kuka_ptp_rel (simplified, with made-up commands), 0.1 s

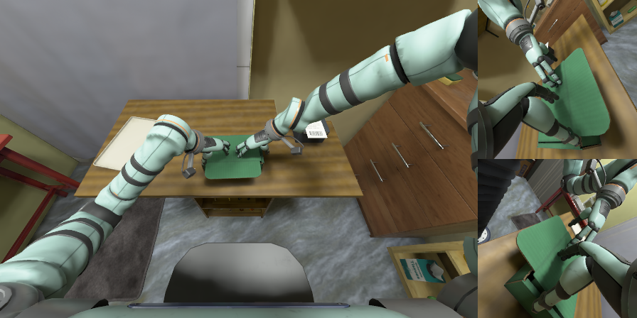R joints 121 42 -135 104 15 16 59, 470 -50 857, 14 2 -99, -10 100 0, 81, tips 13 -10 103, 18 89 104, 3 90 105. L joints 38 29 -27 123 77 -110 32, 444 79 871, 11 10 -99, -53 85 3, 73, tips 13 2 105, 18 -82 106, 3 -85 105. Torso joints 210. Base. Head 0 48. Camera 156 0 1317, 53 0 -85, 0 -100 0

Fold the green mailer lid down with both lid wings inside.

R: PTP_REL {A1 -0.03, A2 -0.06, A3 -0.09, A4 -0.38, A5 -0.26, A6 0.61, A7 -0.20}
L: PTP_REL {A1 0.03, A2 -0.84, A3 -1.31, A4 1.00, A5 -2.34, A6 -2.63, A7 5.93}
L: GRIP(76.1)
L: SET_thumb({thumb_x 0.0, thumb_y 5.9, thumb_z -1.3})
L: SET_index({index_x 0.1, index_y -2.6, index_z -0.9})
L: SET_middle({middle_x 0.0, middle_y -1.1, middle_z -0.5})
